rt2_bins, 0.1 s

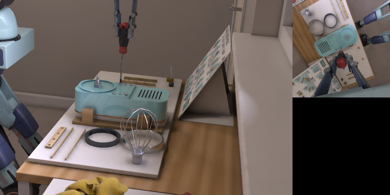R 467 -28 1023, 0 1 -100, -98 21 1, 31. Base. Camera 685 -1514 1366, -8 93 -35, 99 11 6

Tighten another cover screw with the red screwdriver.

0 129 128 128 128 128 110 215 128 128 128
